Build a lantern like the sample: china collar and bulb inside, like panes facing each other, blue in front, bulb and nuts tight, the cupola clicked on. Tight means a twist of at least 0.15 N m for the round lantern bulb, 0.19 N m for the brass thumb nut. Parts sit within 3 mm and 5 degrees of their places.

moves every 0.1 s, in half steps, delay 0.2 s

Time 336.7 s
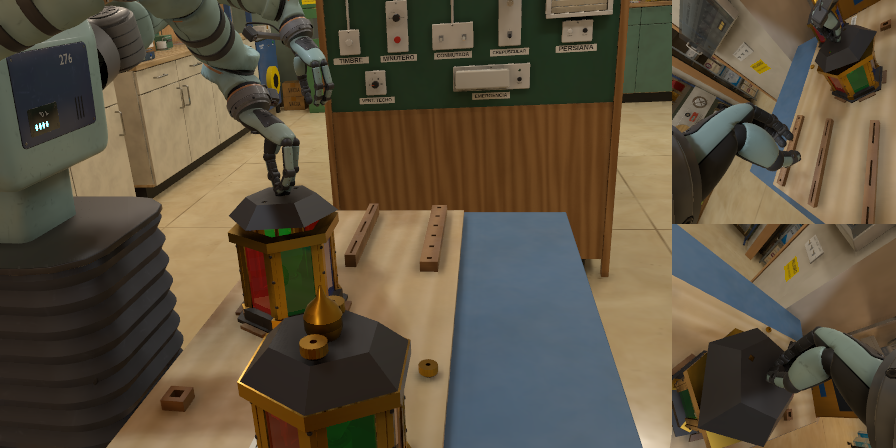C520 R475568478493599487571496429008t516527604i516549606m503546605e443488439 L485550555500600500435500576016t513475604i518446605m503446605e417494622

R500496498
R500496498t498515495
hold
hold
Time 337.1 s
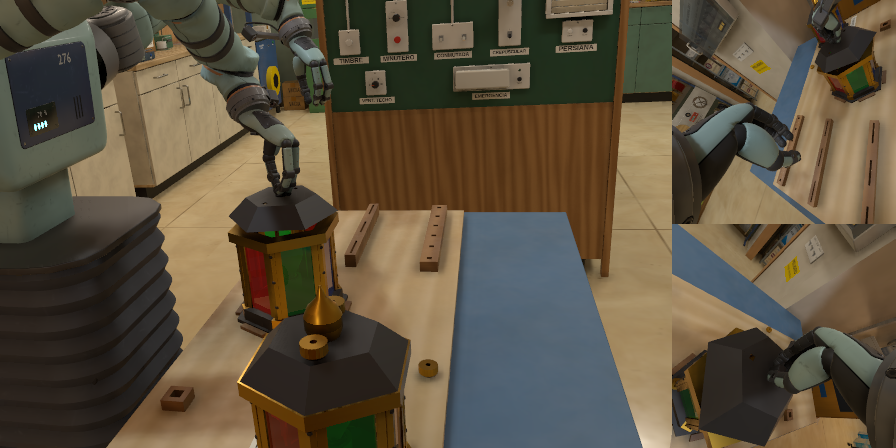C520 R475568479493599487571495429008t516528604i518549606m503547605e443488439 L484550555500600500435500576016t513475604i518446605m503446605e417494622

hold
hold
R496492499
R498486498
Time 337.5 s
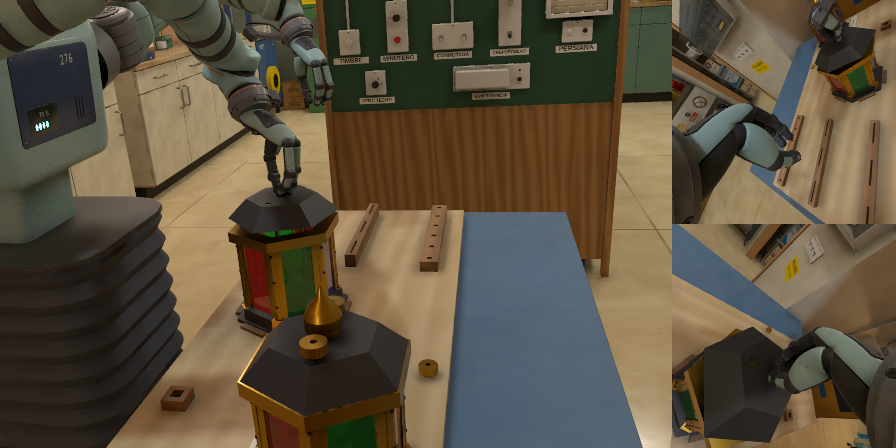C520 R475568479493599487571495429008t514527604i518548606m503547605e443488439 L485550555500600500435500576016t513475604i518446605m503446605e417494622

hold
hold
hold
hold
